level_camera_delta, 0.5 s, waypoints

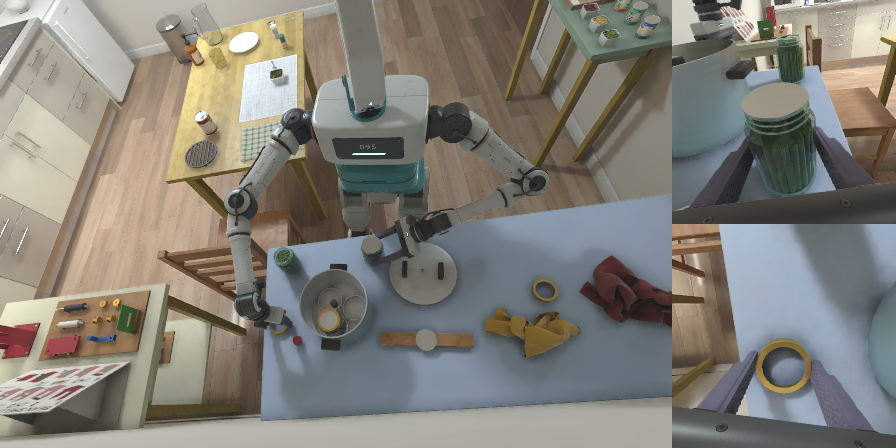R -425 1143 241, 0 100 0, 98 0 -18, 71. L -82 1107 467, -90 41 -15, -17 -1 99, 77. Base. Camera 1161, -17 87 47, 98 19 0

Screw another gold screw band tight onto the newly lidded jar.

R504477507500497500490 L500499500500500500490 B500500500
